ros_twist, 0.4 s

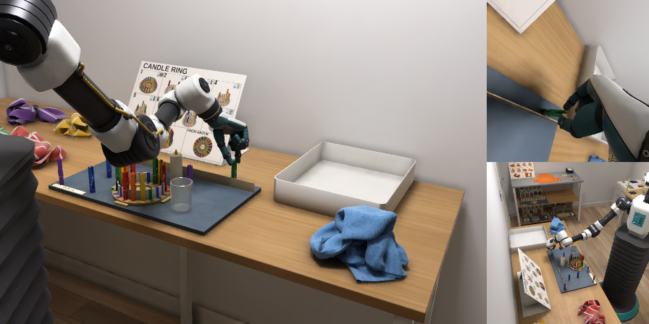R 502 -537 93, -31 -24 -92, 73 -67 -7, 4, tips 15 33 125, 15 62 126, 7 43 74, -10 40 66, -22 39 59. Base. Camera -810 -501 586, 93 -4 -36, -3 -100 3

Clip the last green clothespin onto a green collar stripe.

twist: {linear: {x: -0.001, y: 0.000, z: -0.004}, angular: {x: 0.00, y: 0.00, z: 0.00}}
gripper: {position: 0.000}
thumb: {thumb_x: 0.000, thumb_y: 0.008, thumb_z: -0.002}
index: {index_x: 0.001, index_y: -0.011, index_z: -0.002}
middle: {middle_x: 0.000, middle_y: 0.000, middle_z: 0.000}
ring: {ring_x: 0.000, ring_y: 0.000, ring_z: 0.000}
little: {little_x: 0.000, little_y: 0.000, little_z: 0.000}
cmd_vel: {linear: {x: 0.000, y: 0.000}, angular: {z: 0.000}}
